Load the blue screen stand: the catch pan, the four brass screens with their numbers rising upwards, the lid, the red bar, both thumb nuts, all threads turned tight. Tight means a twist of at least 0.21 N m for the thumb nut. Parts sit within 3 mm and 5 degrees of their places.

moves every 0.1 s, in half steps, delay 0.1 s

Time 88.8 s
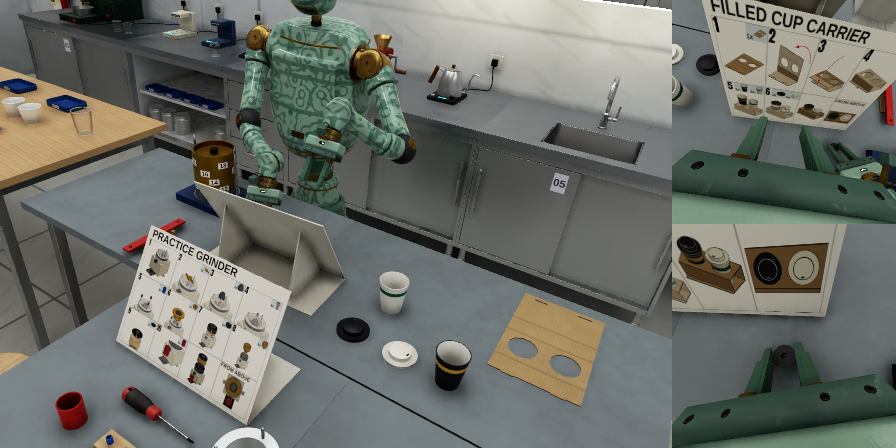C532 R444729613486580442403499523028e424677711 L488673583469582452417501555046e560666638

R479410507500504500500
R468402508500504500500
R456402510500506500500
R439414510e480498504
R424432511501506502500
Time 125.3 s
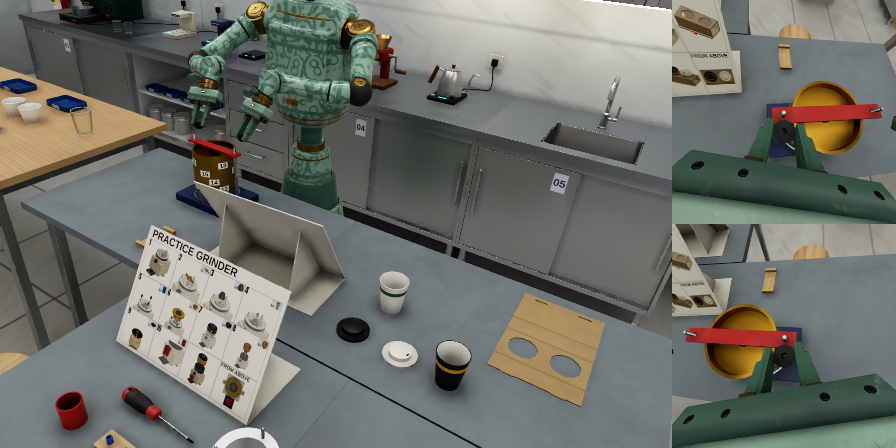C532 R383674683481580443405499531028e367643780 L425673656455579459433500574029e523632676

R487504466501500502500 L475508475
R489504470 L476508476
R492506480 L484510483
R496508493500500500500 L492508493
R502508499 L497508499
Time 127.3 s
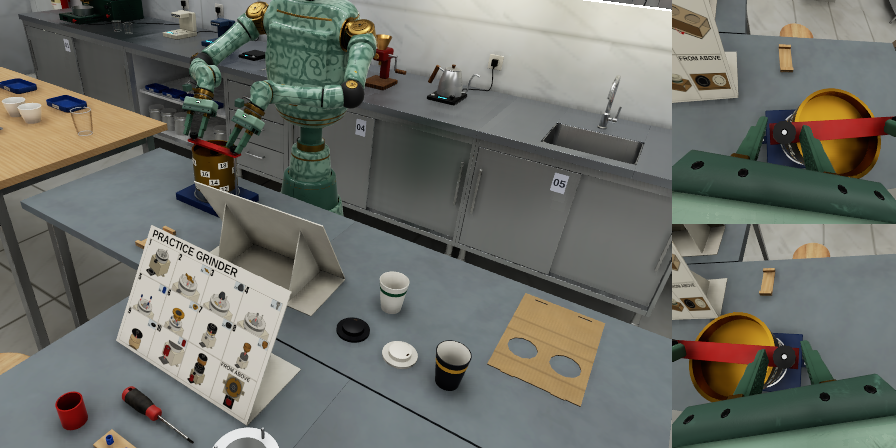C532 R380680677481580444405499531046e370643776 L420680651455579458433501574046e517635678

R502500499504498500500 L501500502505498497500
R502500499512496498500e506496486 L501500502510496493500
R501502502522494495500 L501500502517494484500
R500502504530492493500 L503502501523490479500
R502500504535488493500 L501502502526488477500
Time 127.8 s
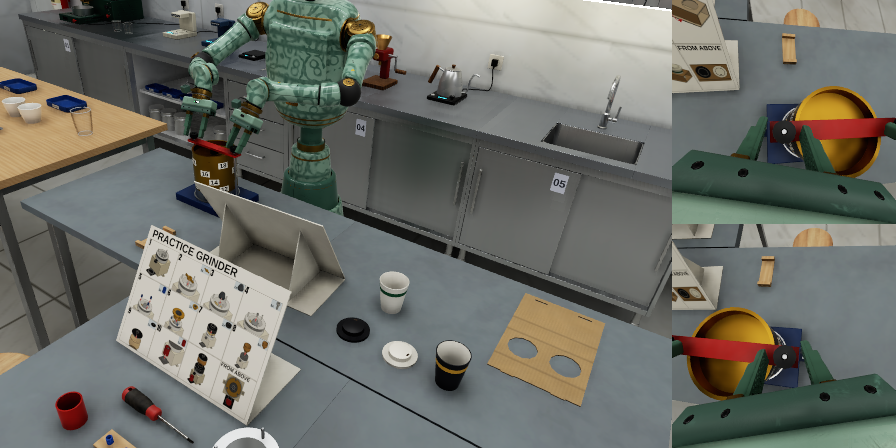C532 R380681677485588455404498526046e371641771 L420681651465587466430500571046e512632677

R502502504537488492500 L504502503527488474500
R502502504537488492500 L504500503529490473500
R502500504537488494500 L503500505529490473500
R503500505537488494500 L503498505529490473500
R501500506537488494500 L502498504528490476500
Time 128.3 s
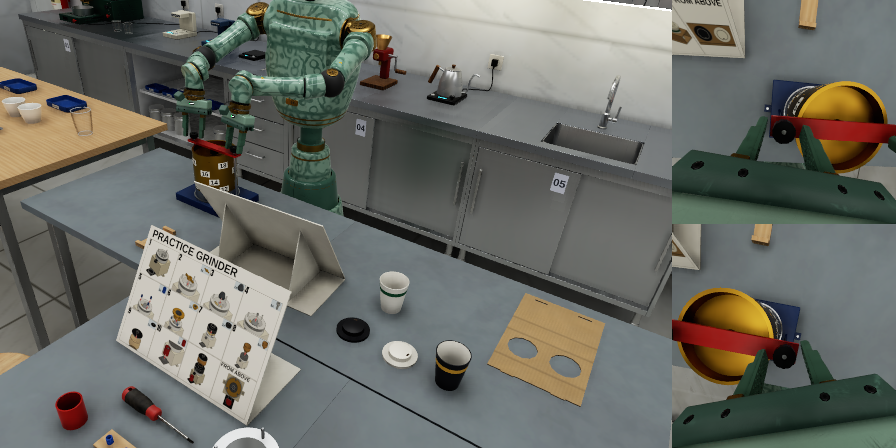C532 R381681677495598482401497516046e376633761 L421681652487598485423500564046e500627679

R500498504529490494500 L502498504522490482500
R501498502519494497500 L502498504515492485500
R501498502509498500500
hold
R499498503500500500500
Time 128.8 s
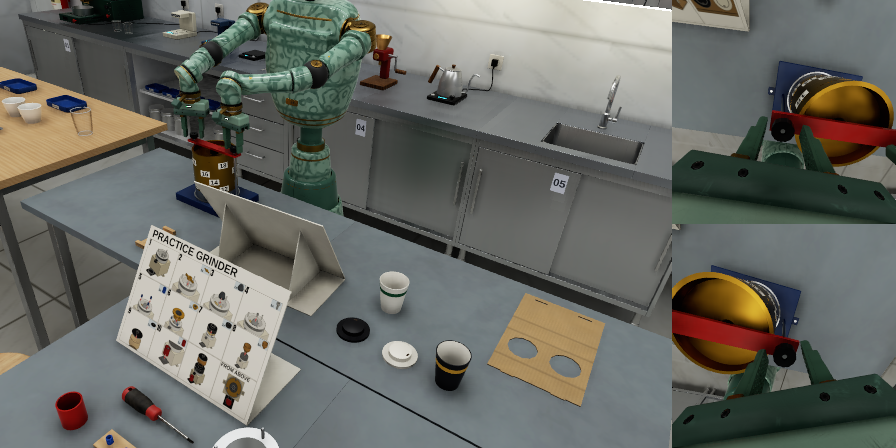C532 R381681678499600501400499510046e386626750 L421681652501600499419501559046e486622684

L501500502500500500500
L501500502500496500500
R501500502500498500500 L500498500500476500500
R501500502500496500500 L500498500500452500500
R501500502500494500500 L501498502500424500500
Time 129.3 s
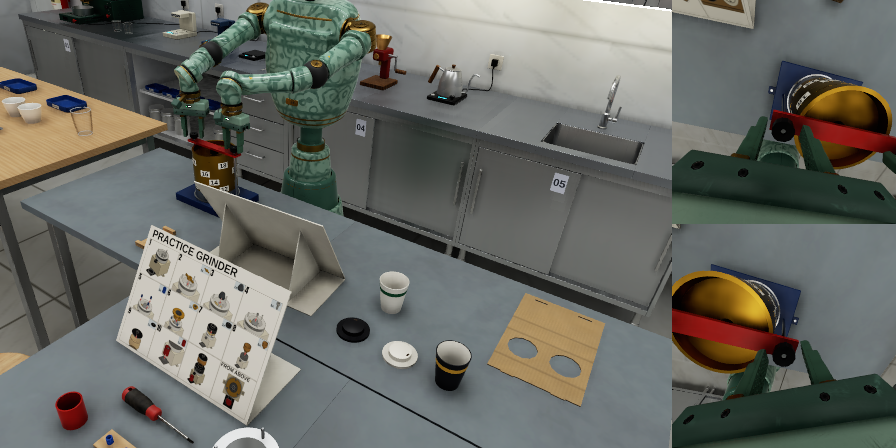C532 R381681678499600501400499509046e385626750 L421681652501600499413501549046e486622684

R500498500500492500500 L501500502500404500500
R500498500500492500500 L500500500500394500500
R501498502500492500500 L500500500500390500500
R501500502500492500500 L501500502500392500500
R501500502500492500500 L503500501502394499500e499490498
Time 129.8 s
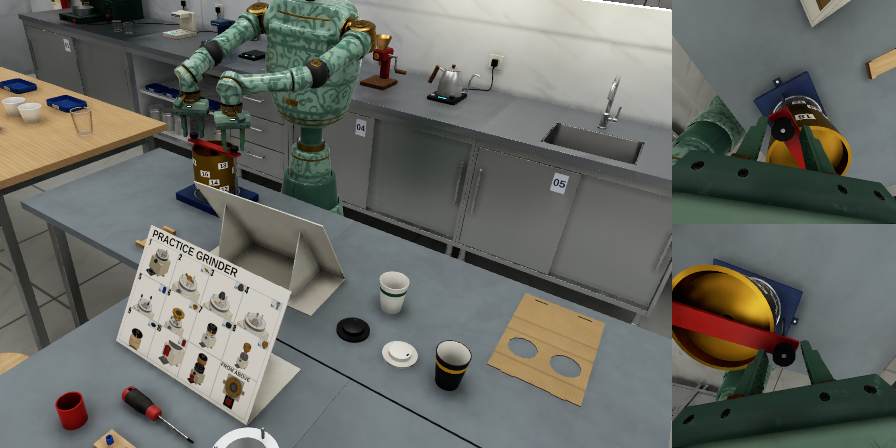C532 R381681678499600501400499502046e385626750 L421681652500600499407500464046e486621684

R501500502500492500500 L503498501502392499500
R501500502500492500500 L501498502500392500500
R501500502500492500500 L501500502499390498500
R500498500500492500500 L501500502502392499500
R500498500500492500500 L501498502500392500500
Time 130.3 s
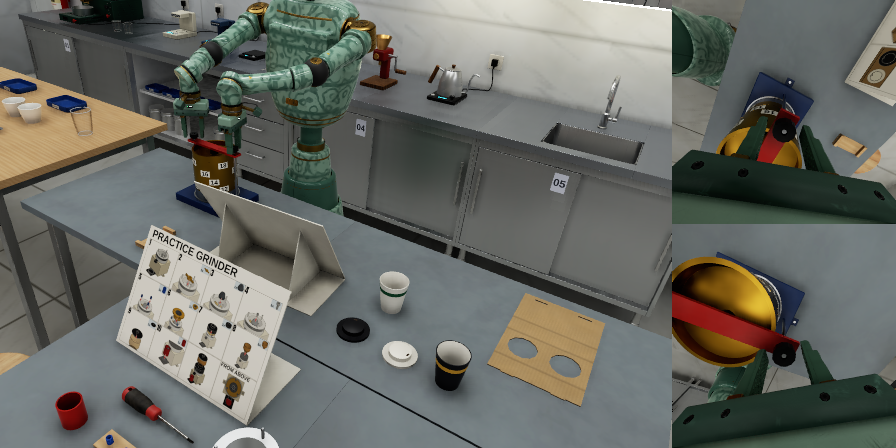C532 R381681679499600501400499494046e386626750 L422681652501600499478499402046e486620684

R501498502500492500500 L501500502500392500500
R501498502500492500500 L501500502500390500500
R499500503500492500500 L500500500500392500500e499488498
R500500500500492500500 L500498500500394500500
R501500502500492500500 L501498502502392499500
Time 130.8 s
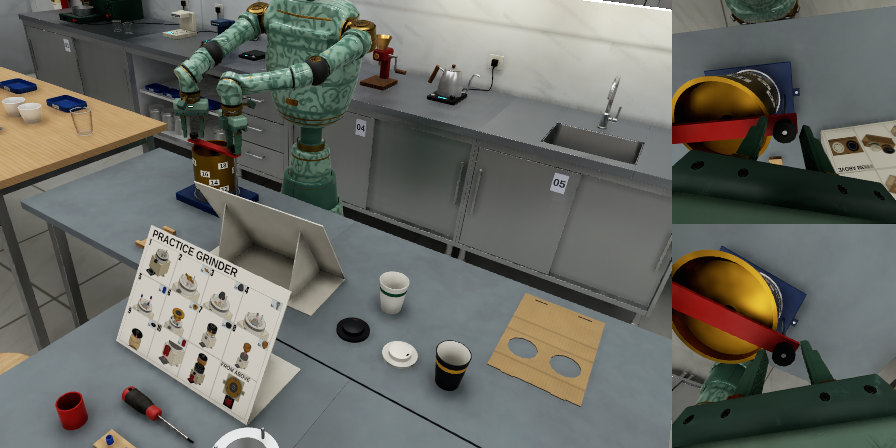C532 R381681679499600501401500487046e386626750 L422681652501600499569499428046e487618683

R501498502500492500500 L501500502502392499500
R501500502500492500500 L501500502500392500500
R501500502500492500500 L501498502500392500500
R501500502500492500500 L503498501500392500500
R501498502498492501500 L501500502500392500500e498490496
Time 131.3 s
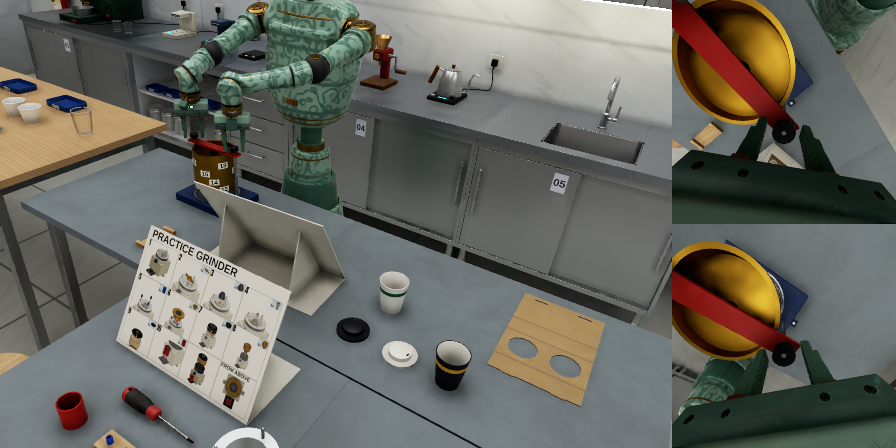C532 R381682679499600501402500479046e386626750 L422681652501600500598500517046e486617683

R500498500498492501500 L500500500500396500500
R498500501500492500500 L501498502500412500500
R501500502500498500460 L501498502500438500460
R501498502500522500460 L500500500500486500460
R501498502500548500465 L500500500500536500460
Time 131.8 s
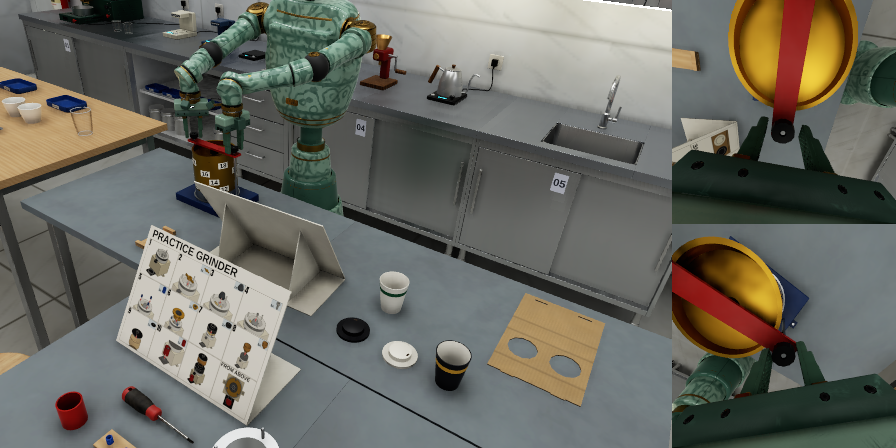C532 R381682679499600501403499476028e385627751 L422681652500600499561500579030e487615683

R501498502500578500500 L501500502500576500490
R500498500500598500500 L501500502500598500490
R500498500500608500500 L501498502500608500490
R500498500500608500500 L501498502500608500500e500502500
R498498501498608501500 L501498502500608500500
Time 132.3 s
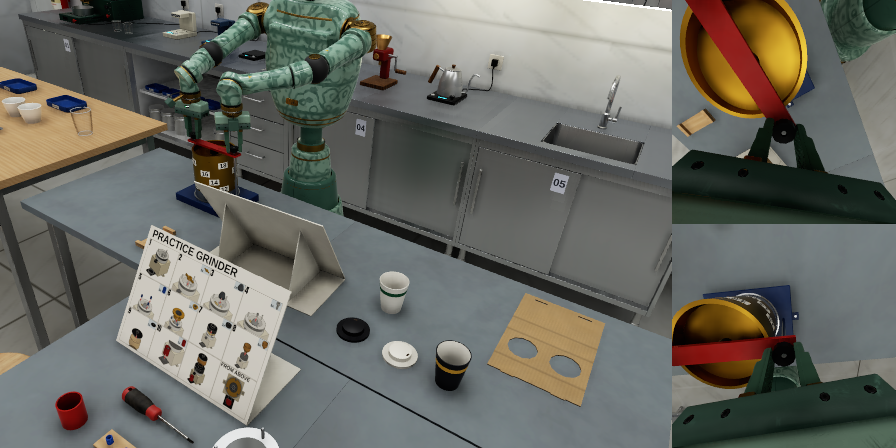C532 R381682679499600501415499552028e385626750 L422681652501600499599499515029e486617683

R498498501498608501500 L501498502500608500500
R498498501498610501500 L501498502501610502500
R498498501498610501500e494494501 L501498502501610502500
R499498503498610501500 L501498502501610502500
R499498503498610501500 L501498502501610502500
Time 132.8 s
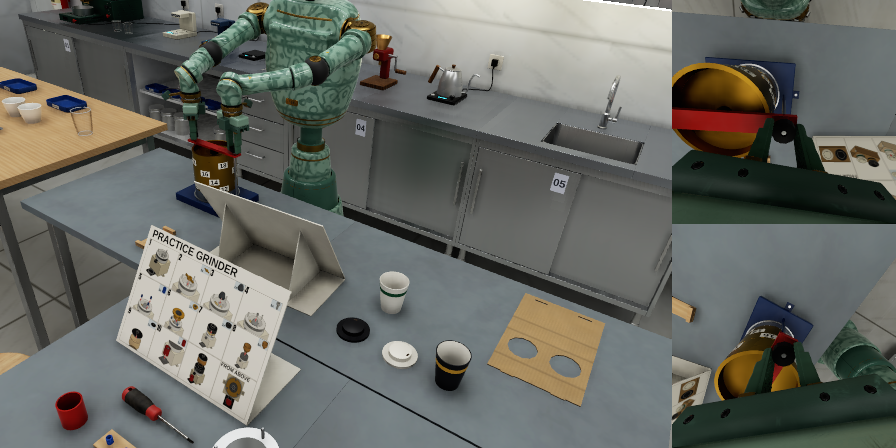C532 R381682679499600501496499600028e385626750 L422682652501600499567499426029e486618683

R499500503498608501500 L499498503501608502500e500500500
R499500503498608501500 L499498503501608502500
R499500503498610501500 L499498503501610502500
R499500503498610501500 L499498503501610502500
R499500503499608503500 L499498503501608502500
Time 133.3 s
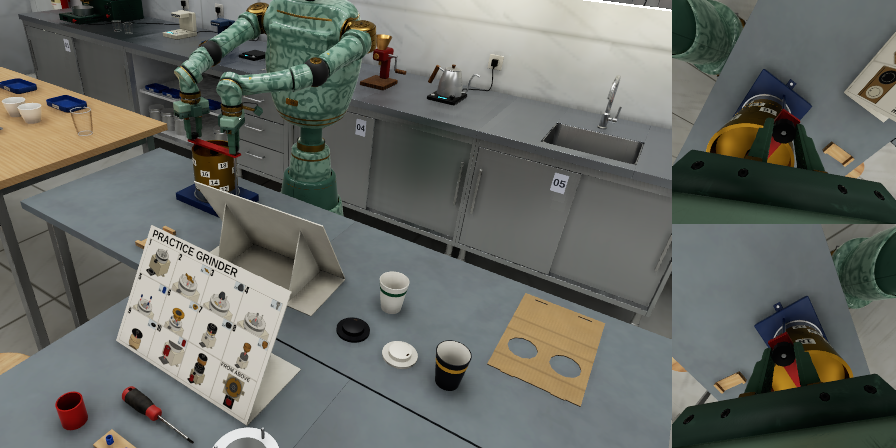C532 R381682678500600501582500558028e385625750 L422682652501600499475500403029e486620684

R499500503499608503500 L499498503500608500500
R500500504499610503500 L499498503500610500500
R500500504499610503500e494492501 L499498503501610502500
R500500504499610503500 L499498503501610502500
R500500504500608500500 L499498503500608500500e501496502
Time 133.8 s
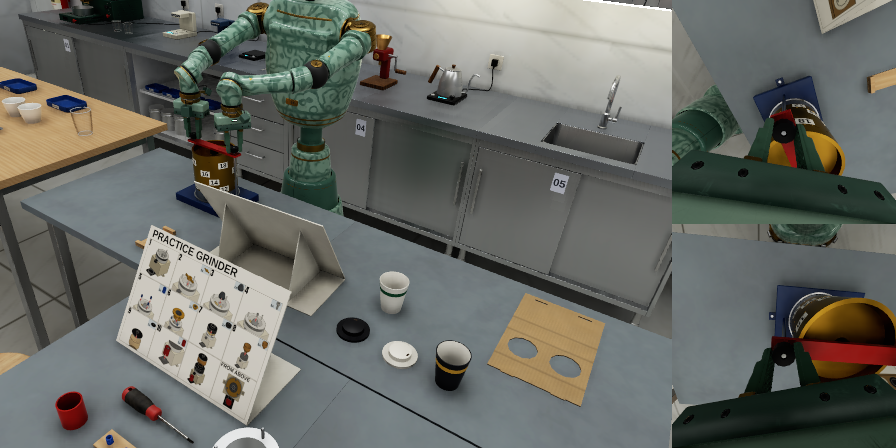C532 R381682678499600501593501464028e384624750 L422682652501600500405501468029e486621684

R500500504500608500500 L499498503500608500500
R502500504500608500500 L501498502501608502500
R502500504500608500500 L501498502501608502500
R502500504500610500500 L501498502500610500500
R502500504500610500500 L501498502501610502500
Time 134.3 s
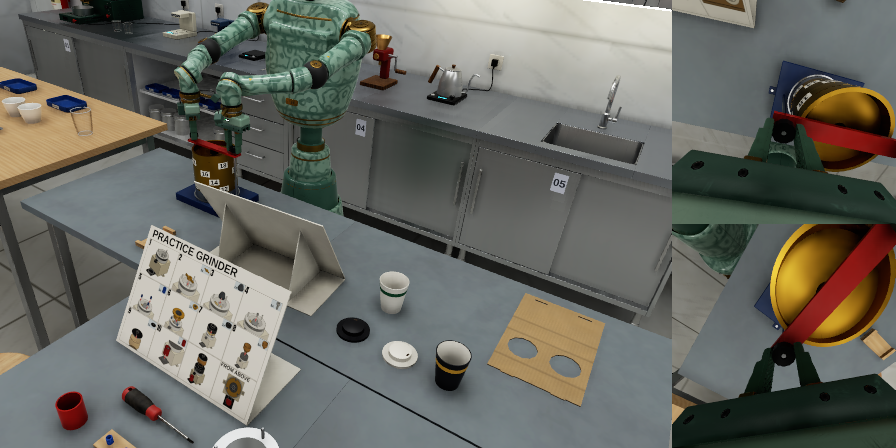C532 R380682679499600501521501402028e384623750 L422682652501600499421501561029e486622685

R502500504500604500500 L501498502501606502500
R502500504500588500500 L501498502500588500500
R502500504500568500500 L501498502501568502500
R502500504500538500500 L501498502501538502500
hold
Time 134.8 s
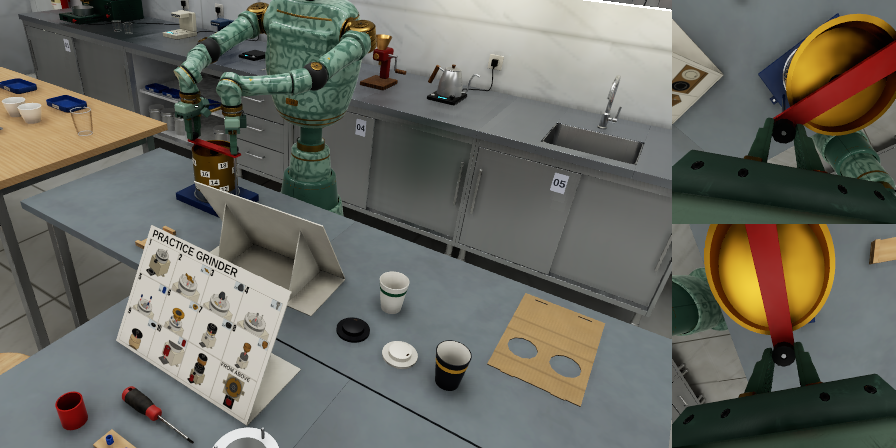C532 R381682679500600501446501416028e383623750 L421682652501600499487501599029e486623685

hold
hold
R501500502501476502510 L501498502500476500510
R501500502501448502500 L501498502500448500500e503492496
R501500502500420500500 L501498502500420500500
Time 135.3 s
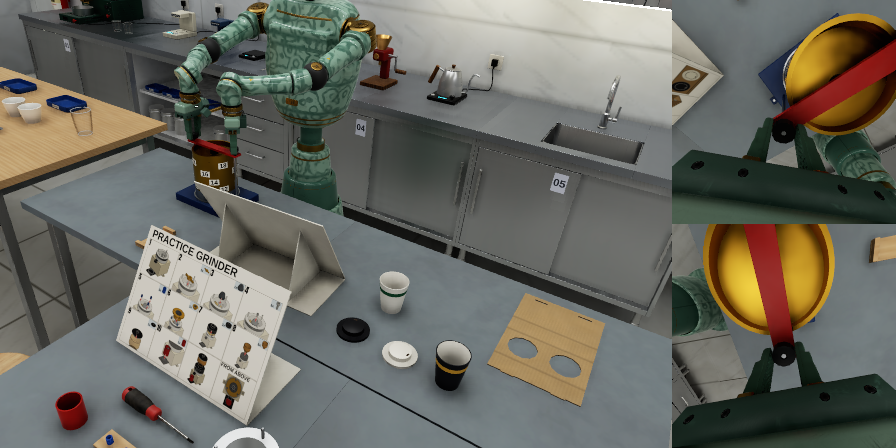C532 R380682679499600501454501411038e384623750 L421682652501600499478501598039e486624685

R501498502500402500500 L502498499500402500500
R501498502500392500500 L500498500500394500500
R501498502500390500500 L501498502500390500500
R500500500502390499500 L501500502500390500500
R500500500502392499500e503496496 L501500502500390500500
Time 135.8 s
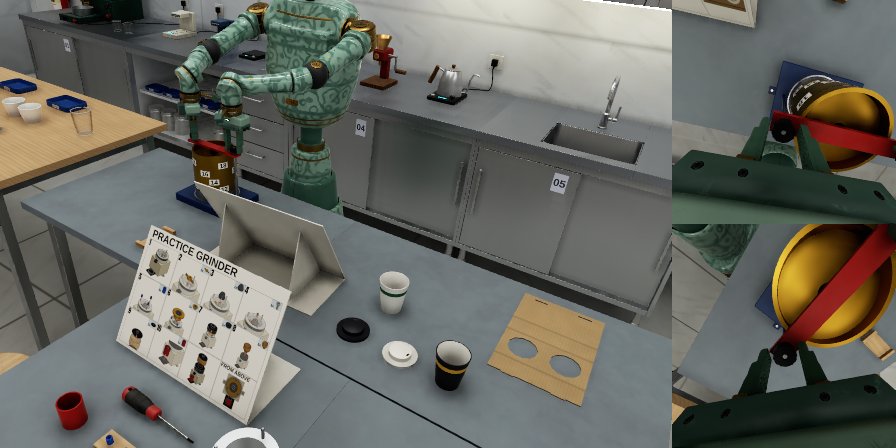C532 R381682679499600501541501409038e384624751 L422682652501600499410501543039e486622685

R502498499500390500500 L500498500500390500500
R500496500500390500500 L500498500500392500500e501490497
R499500503500390500500 L501498502500392500500
R501500502500390500500 L501500502502390499500
R501498502501392502500 L501500502502390499500
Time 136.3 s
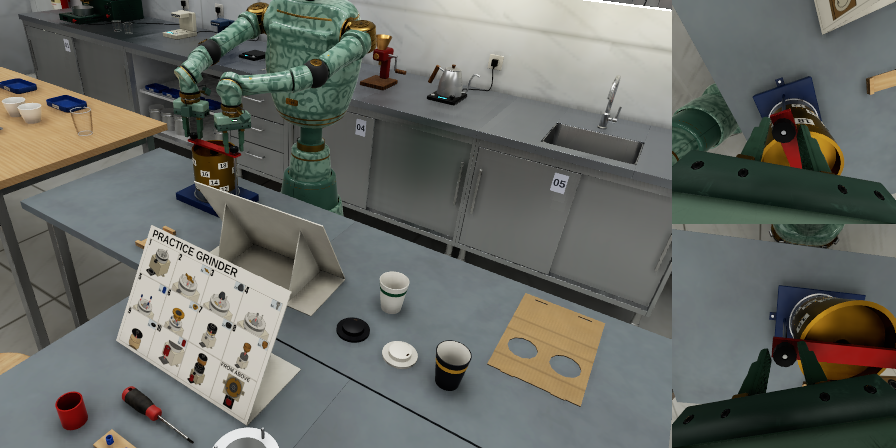C532 R381682679499600501599501485038e384624751 L422682652501600499414500448039e486621684

R500498500501392502500 L499498503500392500500
R500500500502390499500 L501498502500390500500
R503500501502390499500 L502498499500390500500
R503498501500390500500 L502500499500390500500e498490496
R500498500500392500500 L501500502500392500500
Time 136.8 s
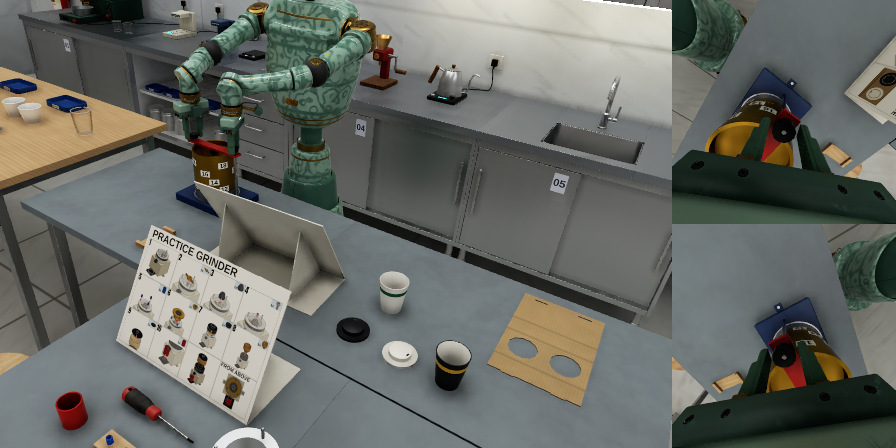C532 R381682679499600501567500574038e385625750 L422682652500600499496499400039e486620684

R498498501500390500500 L499498503500390500500
R501500502500392500500 L501498502502392499500
R500498500500390500500 L501498502502390499500
R500498500500390500500 L501498502500390500500
R501498502500392500500e497498499 L500498500500392500500
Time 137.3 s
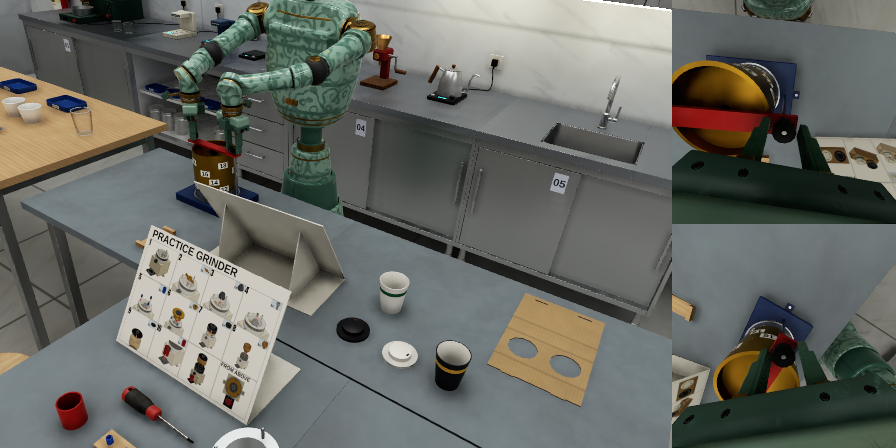C532 R380682679499600501475499597038e385626750 L422682652501600500582499442039e486618684

R501500502500392500500 L500500500500392500500
R500500500500392500500 L499500503500392500500e496490497
R500500500500390500500 L501500502500390500500
R500498500500392500500 L501498502500392500500
R501498502500394500500 L501498502500394500500
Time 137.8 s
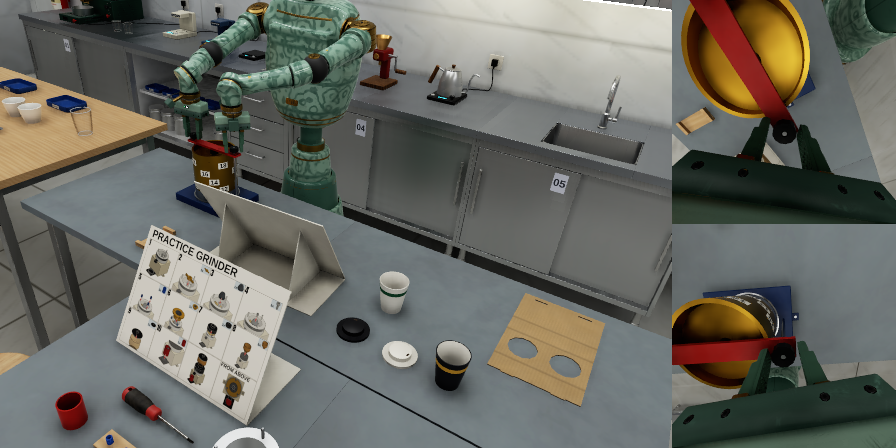C532 R380682679499600501405499533038e385626750 L421682652500600499593500536039e486616683

R501498502500410500500 L501498502500410500500
R501500502500436500462 L500500500500436500461
R500500500500486500500 L500500500500486500500
R500500500500536500500 L501500502500536500500
R498500501500576500500 L500500500500576500500
